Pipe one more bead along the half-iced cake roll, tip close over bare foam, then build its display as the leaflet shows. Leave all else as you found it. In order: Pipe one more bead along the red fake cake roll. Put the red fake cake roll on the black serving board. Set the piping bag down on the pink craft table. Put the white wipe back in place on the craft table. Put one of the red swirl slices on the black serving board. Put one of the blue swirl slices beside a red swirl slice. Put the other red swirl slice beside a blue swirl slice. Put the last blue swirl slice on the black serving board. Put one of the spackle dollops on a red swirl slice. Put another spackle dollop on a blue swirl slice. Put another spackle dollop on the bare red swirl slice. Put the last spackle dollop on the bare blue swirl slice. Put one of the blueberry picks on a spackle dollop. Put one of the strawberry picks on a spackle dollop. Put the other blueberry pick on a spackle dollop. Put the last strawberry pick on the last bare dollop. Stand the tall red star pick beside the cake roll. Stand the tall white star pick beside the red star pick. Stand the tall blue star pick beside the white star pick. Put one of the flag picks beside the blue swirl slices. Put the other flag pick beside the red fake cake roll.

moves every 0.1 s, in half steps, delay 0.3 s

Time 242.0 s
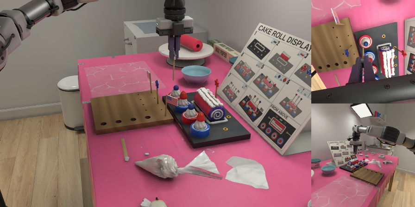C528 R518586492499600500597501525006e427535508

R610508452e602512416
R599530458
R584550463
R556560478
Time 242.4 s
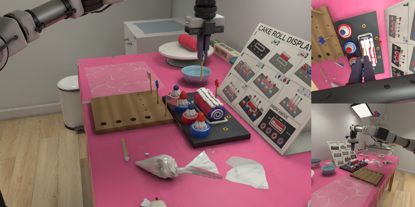C528 R541584482499600499597501525006e449535495

R528556490
R506536500
R501514502
hold
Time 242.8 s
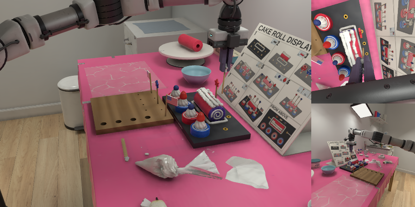C528 R555591475499600500597501525006e465541480

hold
R500518500
R500534500
R501544502
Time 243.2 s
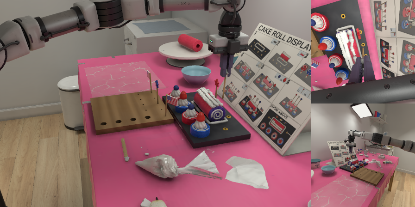C528 R556596475500600500597500525006e466544480

R501540502e498516505
R500532500e497506503
R498522501e498508505
R500518500e499510503
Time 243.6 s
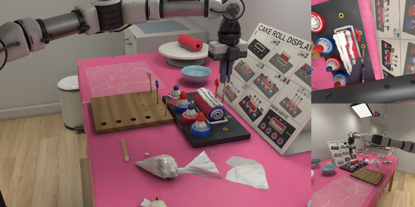C528 R556602475500600500597500525006e466546480

R500518500e498508501
R500520500
R500518500
R500514500
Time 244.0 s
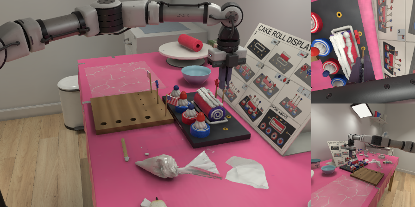C528 R556607475500600500597500525006e466548481

hold
hold
R500502500500500500518
hold
